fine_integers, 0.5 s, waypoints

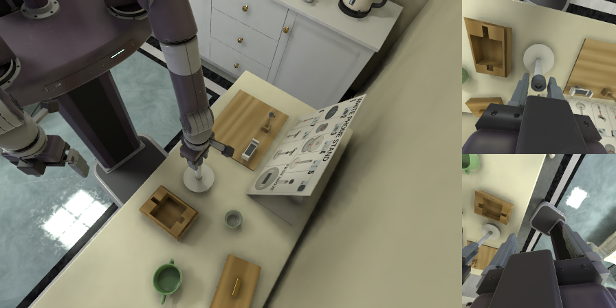R 300 -214 1094, 1 0 -100, -71 -70 -1, 94. L 452 75 963, 0 0 -100, -18 98 0, 39. Base. Camera 715 -154 1694, -25 38 -89, 72 69 9
30009,-21394,109372,-28955,12077,-85,9400,45185,7471,96277,2863,-31238,-51,3909,0,0,0

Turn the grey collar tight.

29968,-21396,109387,-28965,12081,-93,9400,45107,7500,96808,10486,-29569,25,3909,3,-3,-1
